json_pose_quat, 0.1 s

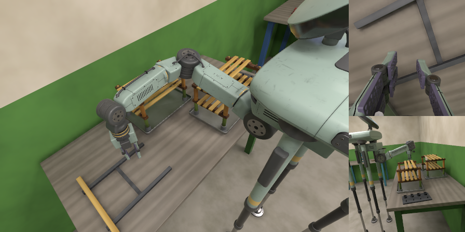R 513 414 902, -1 -1 -100, 28 96 -1, 30. Base. Camera 40 485 1552, 58 -37 -73, -61 -78 -10
{"arm": {"position": [0.513, 0.414, 0.902], "rotation": [0.004, -0.143, -0.990, 0.006], "gripper": 0.030}, "base": [0.000, 0.000, 0.000]}

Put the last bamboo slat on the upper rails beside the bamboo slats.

{"arm": {"position": [0.508, 0.465, 0.886], "rotation": [0.002, -0.095, -0.995, 0.003]}}
